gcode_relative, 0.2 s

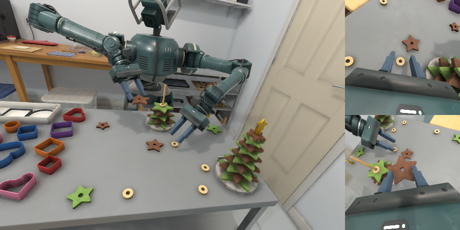R 450 -90 946, 55 46 -70, 64 -77 0, 50. L 568 60 848, 29 -65 -70, -91 -41 0, 40. Base. Camera 1021 -86 1205, -84 22 -50, 17 98 15

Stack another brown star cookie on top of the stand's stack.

T1 G91 G1 X-9.1 Y19.4 Z38.0 A0.0 B0.0 C1.2 S47.4
